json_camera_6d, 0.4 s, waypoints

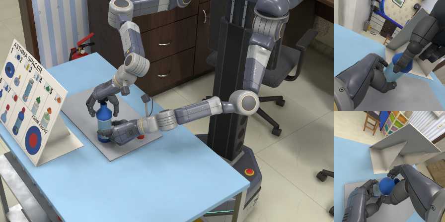R -226 7 1780, -5 78 63, -100 -6 0, 63, tips 14 7 124, 24 85 125, 6 86 126, -10 43 56, -22 42 51. L -226 62 1823, -74 -6 68, 62 -47 63, 28, tips 14 -17 124, 14 -76 125, 6 -45 62, -10 -43 56, -22 -42 51. Base. Camera 1251, 4 -78 -62
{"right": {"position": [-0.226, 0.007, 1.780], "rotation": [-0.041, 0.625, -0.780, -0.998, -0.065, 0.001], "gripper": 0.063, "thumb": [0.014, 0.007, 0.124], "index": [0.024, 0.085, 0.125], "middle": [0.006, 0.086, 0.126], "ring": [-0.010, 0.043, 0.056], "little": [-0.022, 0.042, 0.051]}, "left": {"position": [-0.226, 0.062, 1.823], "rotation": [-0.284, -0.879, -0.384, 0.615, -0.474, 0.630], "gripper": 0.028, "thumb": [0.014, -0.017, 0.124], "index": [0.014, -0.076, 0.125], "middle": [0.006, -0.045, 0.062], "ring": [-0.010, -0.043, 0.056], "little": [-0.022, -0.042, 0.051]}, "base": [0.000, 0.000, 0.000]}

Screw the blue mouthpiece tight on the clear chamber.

{"right": {"position": [-0.226, 0.007, 1.783], "rotation": [0.704, 0.473, -0.530, -0.708, 0.409, -0.575], "gripper": 0.064, "thumb": [0.015, 0.006, 0.124], "index": [0.024, 0.086, 0.125], "middle": [0.006, 0.087, 0.126], "ring": [-0.010, 0.040, 0.065], "little": [-0.021, 0.039, 0.058]}, "left": {"position": [-0.226, 0.063, 1.825], "rotation": [-0.288, -0.878, -0.382, 0.616, -0.475, 0.629], "gripper": 0.013, "thumb": [0.015, -0.046, 0.117], "index": [0.018, -0.047, 0.117], "middle": [0.006, -0.045, 0.062], "ring": [-0.010, -0.043, 0.056], "little": [-0.022, -0.042, 0.050]}, "base": [0.000, 0.000, 0.000]}
